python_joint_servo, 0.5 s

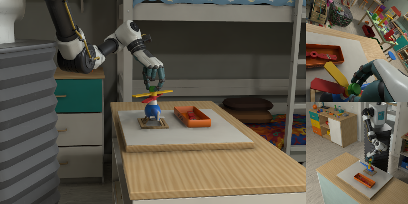R joints 28 -3 73 -41 -108 95, 465 -318 167, 0 0 -100, -24 -97 0, 21, tips 14 28 124, 24 64 125, 6 66 126, -10 43 56, -22 42 51. Torso joints 453. Base. Camera -952 -856 419, 92 35 -20, 36 -93 2
arm.servo_j([0.495, -0.057, 1.271, -0.716, -1.892, 1.650])
arm.gripper.move(0.021)
arm.move_thumb(0.014, 0.028, 0.124)
arm.move_index(0.024, 0.064, 0.125)
arm.move_middle(0.006, 0.066, 0.126)
arm.move_ring(-0.010, 0.043, 0.056)
arm.move_little(-0.022, 0.042, 0.051)
torso.move(0.453)
base.move(0.000, 0.000, 0.000)

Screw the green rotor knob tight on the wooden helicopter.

arm.servo_j([0.498, -0.056, 1.270, -0.713, -1.898, 1.659])
arm.gripper.move(0.034)
arm.move_thumb(0.014, 0.020, 0.124)
arm.move_index(0.024, 0.072, 0.125)
arm.move_middle(0.005, 0.074, 0.126)
arm.move_ring(-0.010, 0.042, 0.056)
arm.move_little(-0.021, 0.042, 0.051)
